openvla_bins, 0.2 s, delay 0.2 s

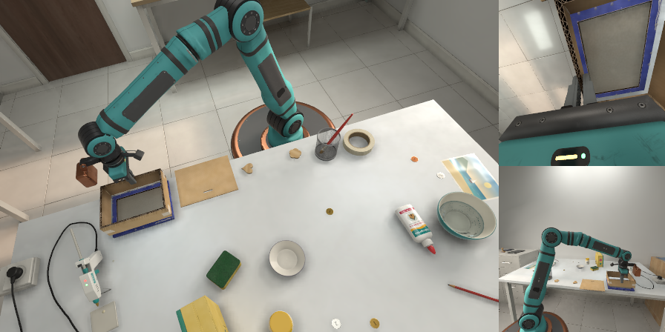R -415 48 998, 10 55 83, 29 78 -56, 6. Base. Camera 890, -10 -56 -82

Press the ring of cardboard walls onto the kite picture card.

128 127 128 128 128 128 15 128 128 128
